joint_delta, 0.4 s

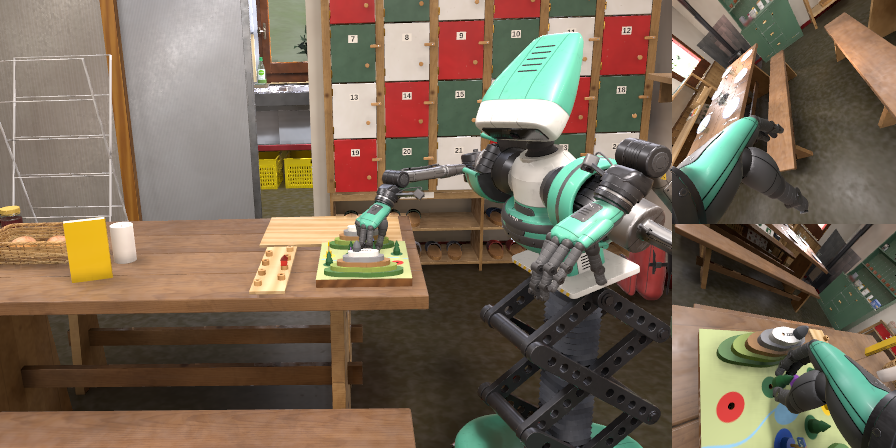R joints 134 115 -125 135 80 -54 -9, 404 -326 60, 5 1 -100, 86 50 5, 13, tips 15 33 124, 24 62 125, 6 61 125, -10 43 56, -22 42 51. L joints -27 71 85 105 88 -98 -4, 374 544 285, -1 0 -100, -100 0 1, 96, tips 15 12 123, 21 -106 124, 4 -106 125, -13 -107 122, -28 -104 102. Torso joints 153. Base. Camera 987 1407 693, -25 -92 -29, -96 27 -3

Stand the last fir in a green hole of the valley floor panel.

R479495492497483527501487t500512496i499495499m500493497r500500500l501500500 L499499499500500501500500 B500500500
